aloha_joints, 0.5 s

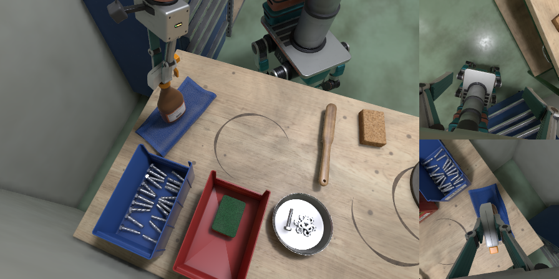R joints 20 87 15 74 122 -146 -78, 371 -843 224, 9 -24 -97, -93 -35 0, 24. L joints 116 6 -85 92 -105 118 -131, 417 -39 251, 0 0 -100, 0 -100 0, 144. Torso joints 293. Camera 782 -880 709, -37 13 -92, 40 91 -3
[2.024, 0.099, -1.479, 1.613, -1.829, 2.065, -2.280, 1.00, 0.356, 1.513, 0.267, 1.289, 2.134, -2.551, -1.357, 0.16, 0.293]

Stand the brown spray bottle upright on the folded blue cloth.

[2.019, 0.099, -1.481, 1.614, -1.831, 2.062, -2.278, 1.00, 0.307, 1.468, 0.343, 1.305, 2.108, -2.581, -1.342, 0.00, 0.295]
